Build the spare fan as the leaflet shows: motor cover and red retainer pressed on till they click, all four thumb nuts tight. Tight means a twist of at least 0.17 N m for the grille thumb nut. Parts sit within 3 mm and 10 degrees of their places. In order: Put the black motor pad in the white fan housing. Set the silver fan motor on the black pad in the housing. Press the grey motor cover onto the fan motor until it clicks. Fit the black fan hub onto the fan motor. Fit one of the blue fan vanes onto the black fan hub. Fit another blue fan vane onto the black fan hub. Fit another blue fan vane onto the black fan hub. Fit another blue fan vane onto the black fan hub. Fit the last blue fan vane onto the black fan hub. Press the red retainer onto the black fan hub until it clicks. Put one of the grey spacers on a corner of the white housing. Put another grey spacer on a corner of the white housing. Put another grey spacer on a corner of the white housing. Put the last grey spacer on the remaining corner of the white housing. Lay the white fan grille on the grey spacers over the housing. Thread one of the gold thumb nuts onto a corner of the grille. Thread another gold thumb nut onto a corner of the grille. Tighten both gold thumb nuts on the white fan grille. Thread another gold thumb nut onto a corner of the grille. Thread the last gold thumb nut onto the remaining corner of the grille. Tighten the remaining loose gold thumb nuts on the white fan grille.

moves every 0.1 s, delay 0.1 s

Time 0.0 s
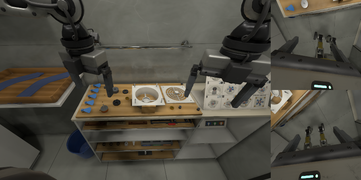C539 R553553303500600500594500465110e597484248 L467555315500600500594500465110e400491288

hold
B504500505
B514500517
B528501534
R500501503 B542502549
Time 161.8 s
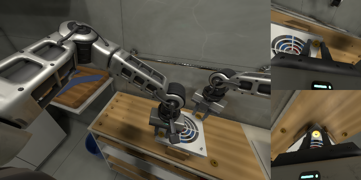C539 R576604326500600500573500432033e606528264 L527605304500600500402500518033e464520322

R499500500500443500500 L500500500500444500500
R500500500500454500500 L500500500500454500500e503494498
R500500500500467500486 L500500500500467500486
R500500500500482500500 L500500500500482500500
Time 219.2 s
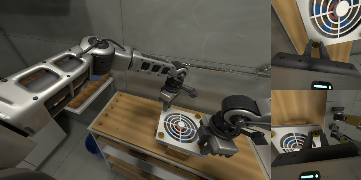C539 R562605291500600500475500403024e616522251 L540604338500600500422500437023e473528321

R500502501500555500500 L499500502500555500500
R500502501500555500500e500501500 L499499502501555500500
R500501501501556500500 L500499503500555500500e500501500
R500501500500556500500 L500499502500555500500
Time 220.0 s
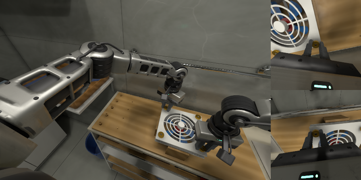C539 R563605291500600500406500534023e616524251 L540605339499600500442500581023e473531321

R501501500500555500500 L502500500500554499500
R501501500500555500500e501500499 L502500499500554499500
R501501500500555500500 L502500499499555500500
R501501500500555500500 L502500498499555500500
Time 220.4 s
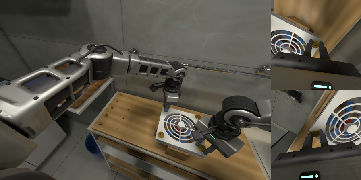C539 R563605291500600500461500592023e617524250 L540605339500600501520499598023e472533321

R501501500500551500500e500501500 L502500497499555500500
R500501500500532500500 L502500497499555500500
L502500497499555500500
L501500496498555500500
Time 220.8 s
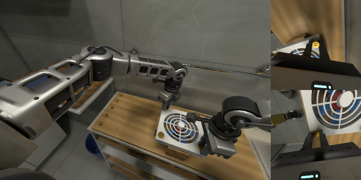C539 R563605290500600500528500596023e617524250 L540605340500600501585500552023e472534321

L501500496498555500500
L500500496499555500500
L500500496499555501500
L499500496498555501500
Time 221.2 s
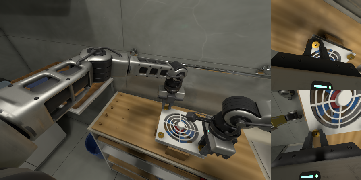C539 R563605290500600500530500596023e617524250 L540605340501600501596500473023e471535321

L498500496498551501500
L498500496499532501500
hold
L497500497499502501500
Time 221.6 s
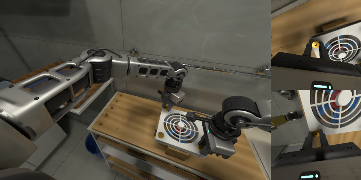C539 R563605290500600500530500596023e617524250 L541605339501600501558500418023e471536321

hold
hold
R501501501500500500510 L497500497499499501510
hold
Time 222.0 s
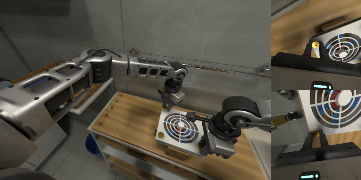C539 R563605290500600500530500596023e617524250 L541605339501600501556500417023e471536321

R500501500
hold
R500500500500496500500 L501500500499496500500
R499499500500475500500 L501500500499476500500
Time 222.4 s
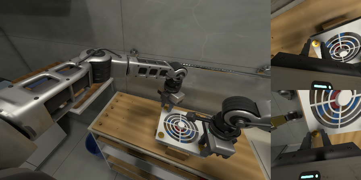C539 R563606290500600500530501595033e617525250 L540605339500600500557500418033e471536322

R499499500500453500500 L500500500500454500500e502495500
R499500500500444500500 L500500500500444500500
R500500500501442500500e498496501 L500500500500442500500
R500499500501442500500 L500500500500441500500
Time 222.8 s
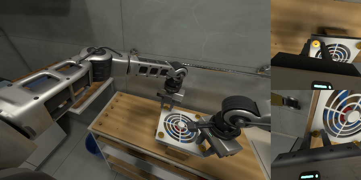C539 R563605290500600499473501596033e617525250 L540604339500600500592500461033e472534321

R499499500500442500500 L500500500500442500500
R499499501500442500500 L500500500500442500500
R500500501500441500500e498497502 L500500501500441500500
R500500500500441500500 L500500501500442500500
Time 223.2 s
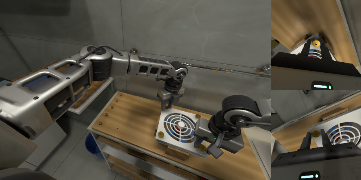C539 R562605291500600500409500541033e616523251 L540604339500600500589500546033e472533321

R500500500500442500500 L500500500500442500500
R500500500500442500500 L500500500500442500500
R500499500500442500500e499497501 L500500500500442500500e501494500
R499499500500442500500 L500500500500441500500
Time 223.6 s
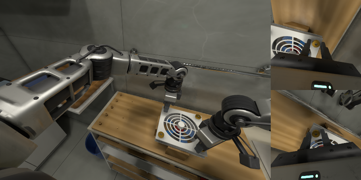C539 R562605291500600500411500455033e616523251 L540604339500600500521500598033e472533321

R499500500500442500500 L500500500500441500500
R500501500500442500500 L500501500500442500500
R500500500500441500500e500497500 L500500500501442500500
R500500500500441500500 L500499500500442500500
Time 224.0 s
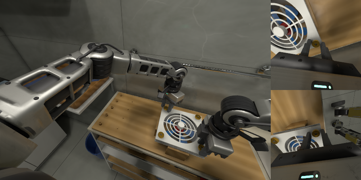C539 R562605291500600500477500403033e616523251 L540605339500600500438500578033e473531321

R500500500500442500500 L500499500500442500500
R500500500500442500500 L500500500500442500500
R500500500500442500500e498497501 L500500500500442500500
R500500500500442500500 L500500500500441500500e504495499
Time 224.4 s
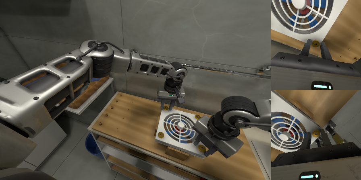C539 R562605291500600500561500421033e616523251 L540605339500600500400500502033e473530321

R500500500500442500500 L500500500500441500500
R500500500500442500500 L500500500500442500500
R500500500500443500500 L500501500500444500500
R500500500500453500500 L500500500500454500500
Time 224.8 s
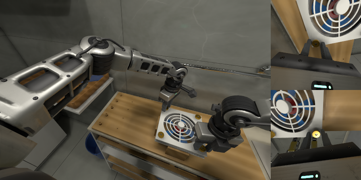C539 R562605291500600500600500496033e616522251 L540605339500600500435500424033e474528321

R500500500500467500486e500497500 L500499500500467500486
R500500500500483500500 L500500500500482500500
R500500500500494499500 L500500500
hold
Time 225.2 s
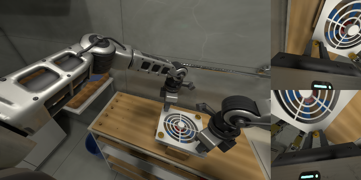C539 R562605291499600500589500546023e616521251 L540605339500600500481500402023e474526320

R500500500500502500500 L500500500500502500500
R500500500500510500500 L500500500500510500500
R500500500500521500500 L500500500500520500500
R500500500500538500500 L500500500500536500500
